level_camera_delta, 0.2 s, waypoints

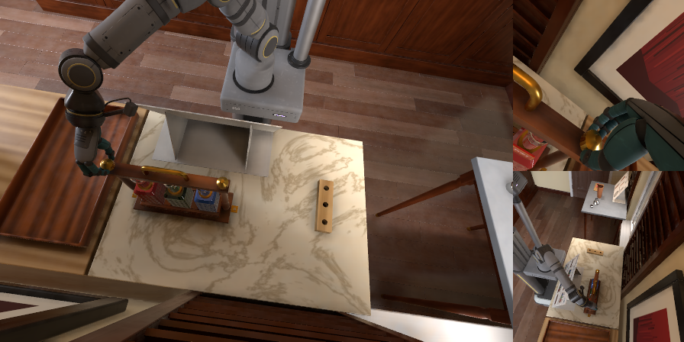R -312 545 235, 0 100 1, -32 1 -95, 21, tips 12 21 104, 20 55 105, 5 55 105. Base. Camera 802, 7 92 39, 100 -8 0

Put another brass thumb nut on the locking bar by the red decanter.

R500500500500561500485t501511497i499494498m500495498 B500500500
